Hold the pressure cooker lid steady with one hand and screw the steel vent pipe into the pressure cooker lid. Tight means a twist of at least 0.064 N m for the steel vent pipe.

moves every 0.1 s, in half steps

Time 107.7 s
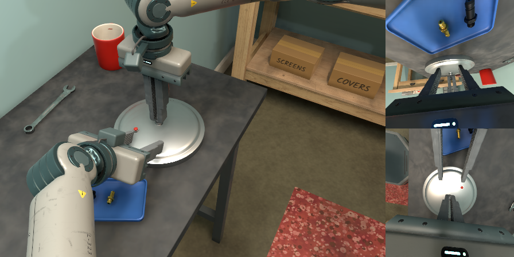C547 R485638390500600500414500551007e565571420 L479641376530560574407500538057e488592247

R503504503500648500500
R503504503500624500500
R504504502500594500500
R504504502500570500500
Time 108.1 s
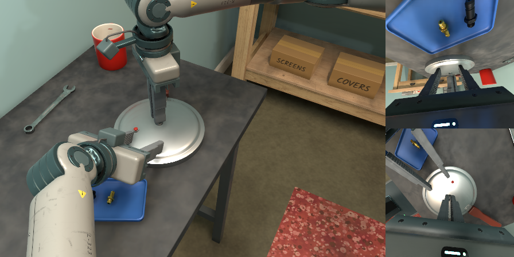C547 R485638390500600500458500591007e565573420 L479641376530560574407500538057e488592247

R504504502500556500500
R504504502500552500500
R504504502499556499500
R504504502499582499500
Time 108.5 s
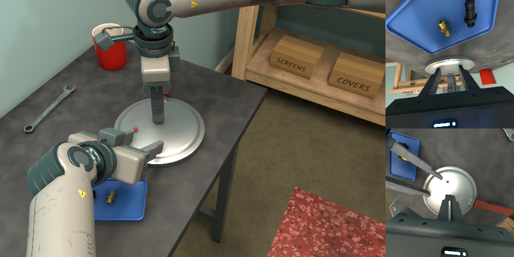C547 R485638390499600500492500600007e565574420 L479641376530560574407500538057e488592247

R504504502499610499500
R504504502499634499500e499520493
R504504502499646499500
R504504502500650497500
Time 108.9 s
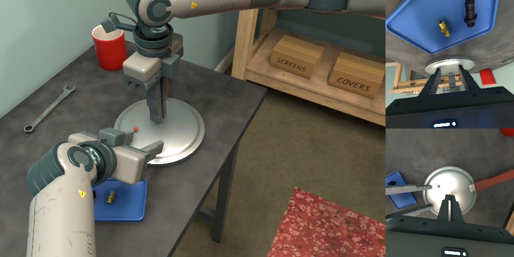C547 R485638390499600500558500582007e565576419 L479641376530560574407500538057e488592247

R504504502500652497500
R504504502500652497500
R503504500500654500500
R503504500500654500500
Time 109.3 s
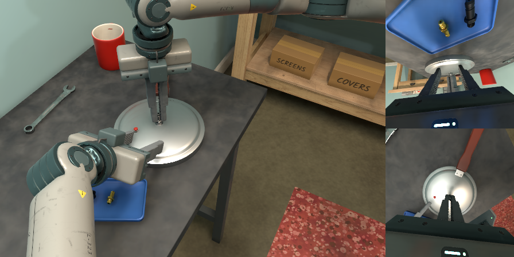C547 R485638390500600500597500524007e565579418 L479641376530560574407500538057e488592247

R503504500500648500500
R503504500500622500500
R503504500500592500500
R503504500499568499500
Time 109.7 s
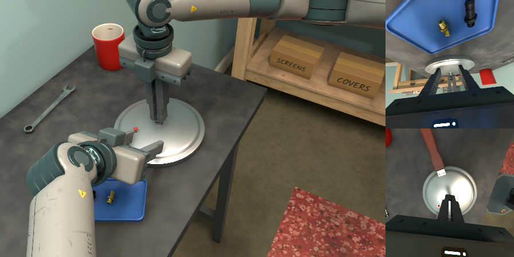C547 R485638390500600500587501451007e565581417 L479641376530560574407500538057e488592247

R503504500499558499500
R503504500499552499500
R503504500500548500500
R503504500500536500500
